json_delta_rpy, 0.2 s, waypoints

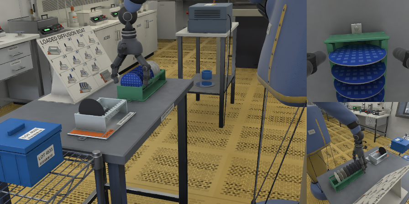R 716 -68 84, 0 0 -100, 88 -48 0, 129, tips 0 -66 176, 15 69 178, -15 103 172. Base. Camera 629 1397 505, 0 -94 -34, -100 1 -4

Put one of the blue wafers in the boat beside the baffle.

{"arm": {"position": {"x": -2.9, "y": 3.3, "z": -1.4}, "thumb": {"thumb_x": 0.0, "thumb_y": 0.2, "thumb_z": 0.0}, "index": {"index_x": 0.0, "index_y": 0.3, "index_z": 0.0}, "middle": {"middle_x": 0.0, "middle_y": 0.3, "middle_z": -0.2}}}
